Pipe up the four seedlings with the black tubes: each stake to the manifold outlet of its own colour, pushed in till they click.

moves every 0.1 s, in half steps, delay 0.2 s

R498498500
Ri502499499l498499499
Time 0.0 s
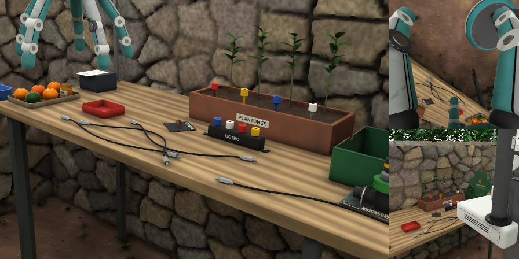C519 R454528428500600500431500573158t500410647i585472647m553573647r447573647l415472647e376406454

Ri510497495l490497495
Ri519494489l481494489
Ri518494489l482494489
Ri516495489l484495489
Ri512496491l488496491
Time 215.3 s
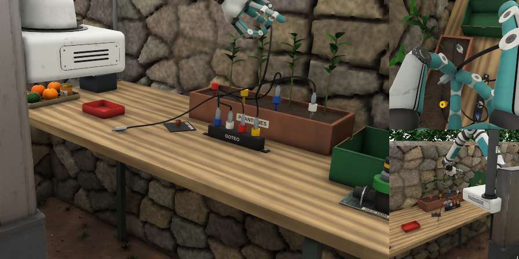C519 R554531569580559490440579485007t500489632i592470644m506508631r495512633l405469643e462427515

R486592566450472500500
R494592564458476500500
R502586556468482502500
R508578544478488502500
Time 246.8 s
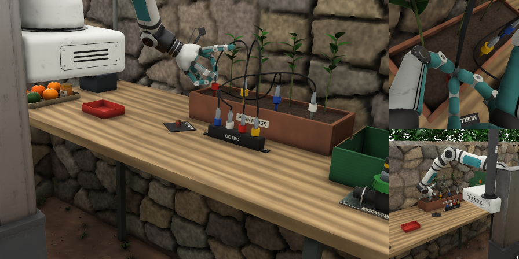C519 R522575623586551503469555423014t500487633i613463629m508511633r489515632l387463629e452471551

Rt500503497i494502505m497496496r502497498l506502505
Ri494502505l506502505
Rt500504497i494502505m496495496l506502505
Rt500503497i494502505m497495496l506502505
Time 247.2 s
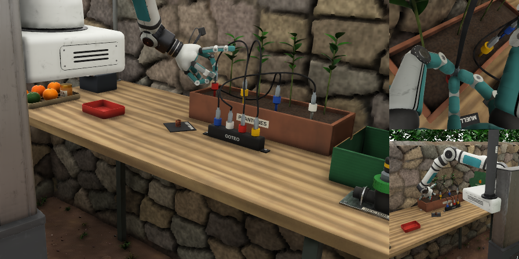C519 R522575623586551502469555423011t500488632i608465633m508511633r492511630l391465633e452471551

R504498496t500502498i494502504m497496497l506502504
R508500496i494502504l506502504
R510500496i494502504r499501501
R510500496i493502504l505502503
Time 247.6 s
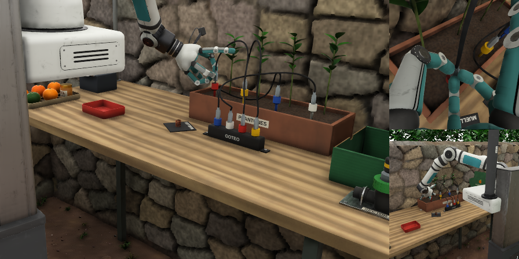C519 R522575623586551502469555423011t500488632i602467638m508511633r492511630l398467638e452471551

Ri494502504m498497498l505502503
hold
Ri497501502l504501502
Ri499500500
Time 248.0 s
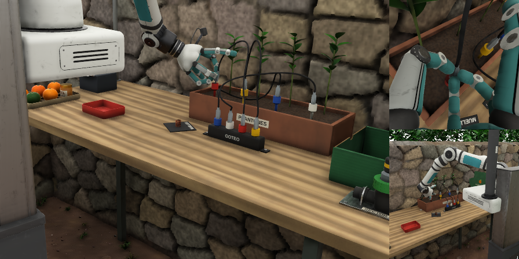C519 R523576623586551502469555423011t500487632i594469643m508511633r492511629l404469642e452471551

Rt500502499i501500499m499498499
Rt500501500i501500499m499499500r500500501l499500500
R506498496t500499500i501500500m500501500r500501500l498500499
Rr499501500
Rt500498500m501501500
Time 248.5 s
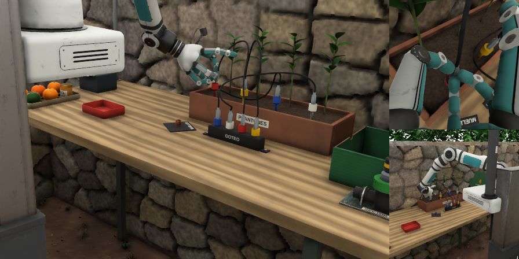C519 R524576623586552503469555423011t500487632i593470644m508511633r492511629l407470644e453471551

R506498496t500498500m501501500r499502501
R508498496t500498500m502502500r498502501
Rr498503502
Rm501501500
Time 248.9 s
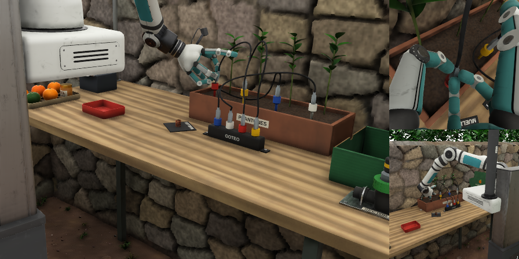C519 R524576623586552503469555423013t500486632i593470644m508512633r492512628l405470643e453471551

Rr498503503
Rr498503504
Rt500501501i520493485m499499500r496505507l482494486
Rt500504501m497496500r499501506
hold
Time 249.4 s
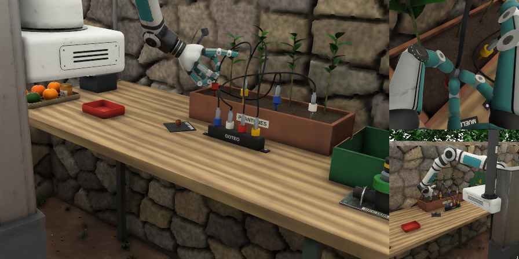C519 R525576623586551503469555423016t500484632i593470644m510513633r491513627l405470642e453471551

Rt500505500i506498494m497496500r500500504
Rt500501499m499500499r501498502
Rr502498502
Rr502497501
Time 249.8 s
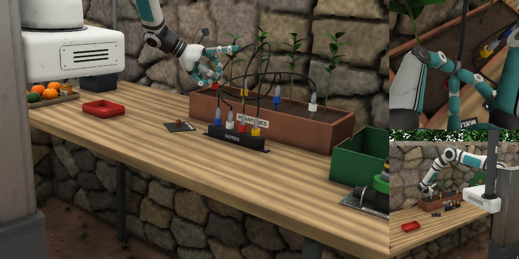C519 R525576623586552502469555423013t500486635i612463630m508511634r491512631l388464629e453471551

Rt500500499r502496500
Rr503496500
Rr503496500
Rr503496500
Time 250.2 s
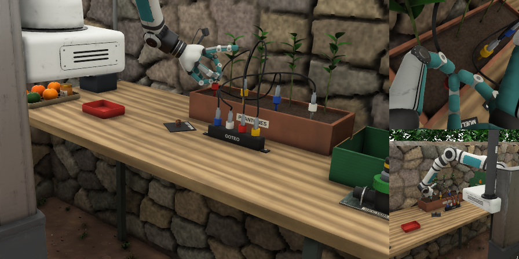C519 R525576623586552502469555423009t500487633i612463629m508511633r493509633l388464629e453471551

Rr504495502
Rt500503498i499501501m498497498r502498498l500500501
Rt500501500i501500500m499498500r502498500l499499500
Rt500504501m497496500r502498501
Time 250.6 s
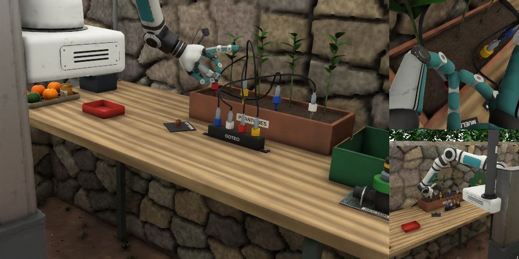C519 R525576623586551503469555423006t500487633i612463629m508511633r496505634l388464629e453471551

Rt500504501m497496500
Rt500505500m496496499
Rt500506499m495494500r502499499
Rt500503499m496495500
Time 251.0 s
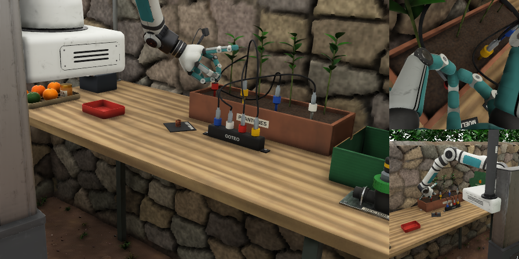C519 R525576623586551503469555423001t500491634i613463629m507509634r496503636l387463629e453471551

Rt500503497i498501502m497497496r504497497l502501502
Rt500504497i496501504m496497495l504501503
Rt500504497i495502505m497497495r504497496l504502504
Ri495501504l503501503
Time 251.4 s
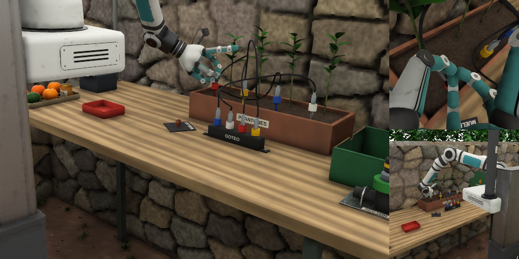C519 R525576623586551503469555423000t500492634i613464629m507507635r495503637l388464630e453471551

Rt500503497l501500501
hold
Ri497501503
Ri496502503m497498497r503498497
R498496496
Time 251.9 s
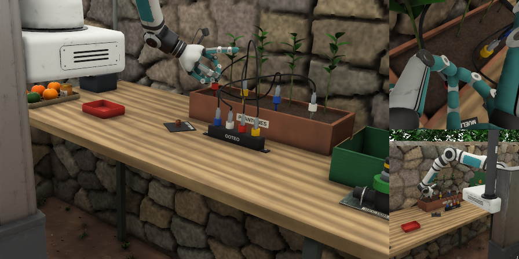C519 R525576623586551503469555423000t500493633i607465634m507506634r495503636l393465634e453471551

R490486490500498502500t500498499i500501500m500501498r500503498l499500499
R482478484498496502500t500489499i506498495m504507499r495510498l496499497
R472474476488488504500t500484500i509497492m507511499r491515497
R466476472476476508500i508497493m506510500
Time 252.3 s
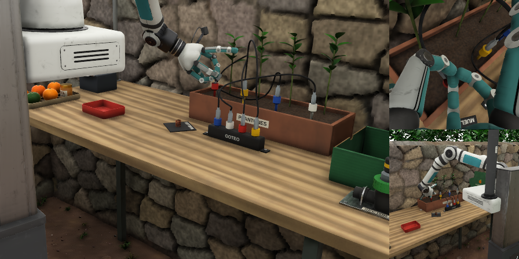C519 R524574622585552503470555422002t500492633i604467637m508507633r495505635l393465635e453469550

R470480474470466512500m504507500l496499496
R478488478466460512500t500498500
R486492482464458510500
R490496486466456510500
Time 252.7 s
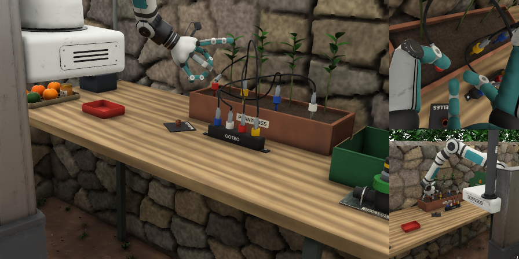C519 R517570617580559510484538409030t500477633i612464629m514517632r487518632l389464631e451458546

R494498490468454508500t500501500m499500500r501499500
R496498494468452506500
R498502494470452504500
R500504494472450504500
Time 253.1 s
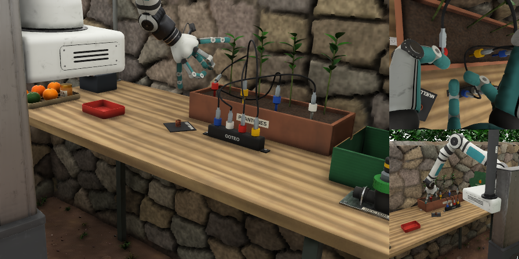C519 R515570615572566519512515402031t500477633i613463629m514518632r486519632l387463629e452449541

R502506496474450502500
R504508498476448498500
R508510504478448496500
R514510508480450496500
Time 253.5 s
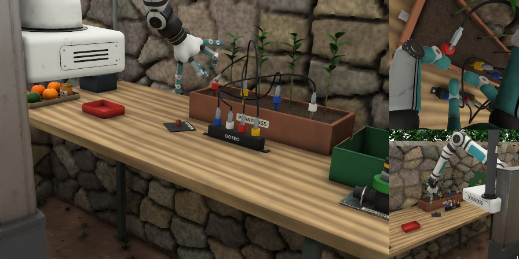C519 R514572615561574531552492415029t500478633i613463629m513518632r487518632l387463629e455445537

R516508510486458496500
R514506508490470498500
R506502504496484498500
hold
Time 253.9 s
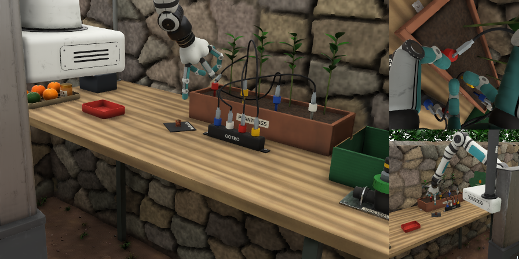C519 R517574618551576540578479440029t500478633i613463629m513518632r487518632l387463629e460446535

hold
R500498498500500500500
hold
hold
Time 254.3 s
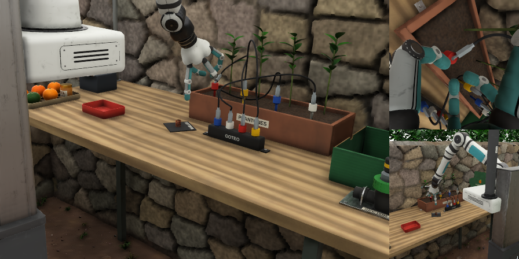C519 R517575619549577541580478444029t500478633i613463629m513518632r487518632l387463629e461446535

hold
hold
R500498496e502498506
Re504496510
Re506494512
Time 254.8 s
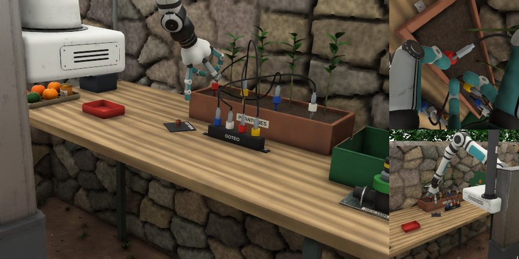C519 R517575619549577541580478444029t500478633i613463629m513518632r487518632l387463629e461446535

Re506494514
Re506492514
Re508492516
Re508492516
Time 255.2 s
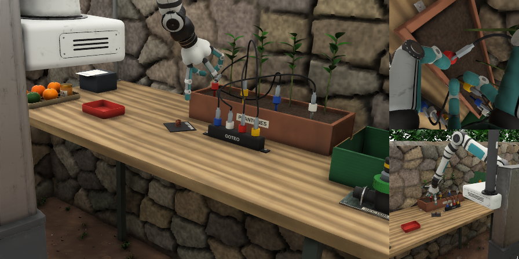C519 R517575619549577541580478444029t500478633i613463629m513518632r487518632l387463629e462444537

Re508492516
Re508492516
Re506492514
Re506494512
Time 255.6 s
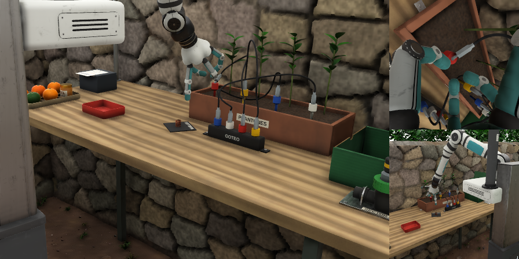C519 R517575619549577541580478444029t500478633i613463629m513518632r487518632l387463629e464442541

Re506494512
Re504494510
Re504496508
R500496496
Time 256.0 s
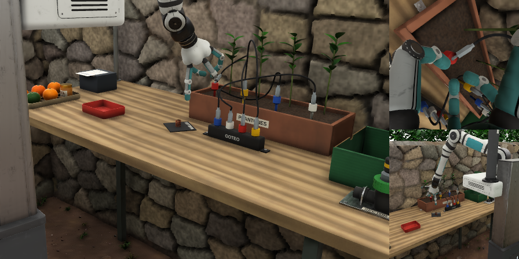C519 R517575619549577541580478444029t500478633i613463629m513518632r487518632l387463629e465440543

Re502498504
hold
R500496498
hold
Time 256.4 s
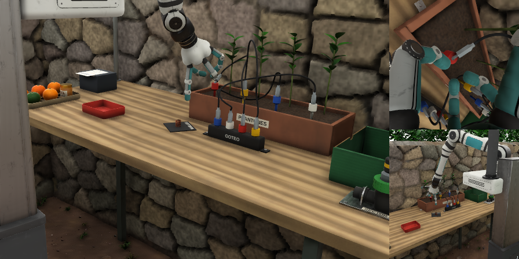C519 R517575619549577541580478444029t500478633i613463629m513518632r487518632l387463629e465439545

hold
R506496506
R514498516
R524500528498498502500
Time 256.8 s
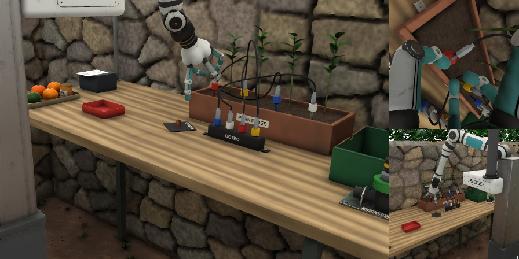C519 R518575619549577541580478444029t500478633i613463629m513518632r487518632l387463629e465439545

R530502534
R528504530
R520508520
R514508514
